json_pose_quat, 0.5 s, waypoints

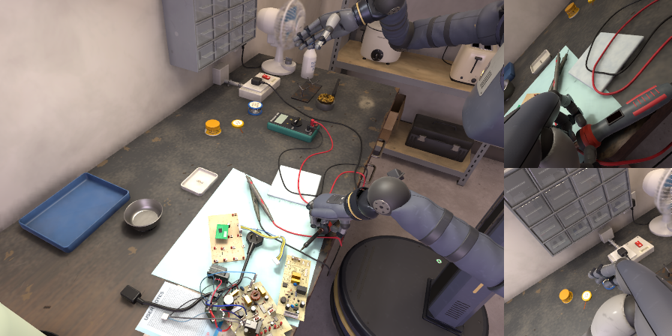R 554 -19 1066, 43 70 -58, 75 -63 -20, 96, tips 15 -12 123, 21 106 124, 4 106 125, -13 107 122, -28 104 102. L 332 315 765, 0 0 -100, -97 22 0, 15, tips 16 -27 106, 17 -69 107, 6 -44 65, -10 -41 58, -21 -41 52. Camera 269 852 1383, 34 -68 -65, -88 -48 4
{"right": {"position": [0.554, -0.019, 1.066], "rotation": [0.274, -0.823, -0.332, -0.371], "gripper": 0.096, "thumb": [0.015, -0.012, 0.123], "index": [0.021, 0.106, 0.124], "middle": [0.004, 0.106, 0.125], "ring": [-0.013, 0.107, 0.122], "little": [-0.028, 0.104, 0.102]}, "left": {"position": [0.332, 0.315, 0.765], "rotation": [0.001, -0.623, 0.782, 0.001], "gripper": 0.015, "thumb": [0.016, -0.027, 0.106], "index": [0.017, -0.069, 0.107], "middle": [0.006, -0.044, 0.065], "ring": [-0.010, -0.041, 0.058], "little": [-0.021, -0.041, 0.052]}}

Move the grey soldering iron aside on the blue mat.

{"right": {"position": [0.554, -0.020, 1.066]}, "left": {"position": [0.329, 0.285, 0.765], "gripper": 0.000, "thumb": [0.017, -0.033, 0.104], "index": [0.017, -0.063, 0.105], "middle": [0.006, -0.045, 0.063], "ring": [-0.011, -0.043, 0.056], "little": [-0.022, -0.042, 0.051]}}
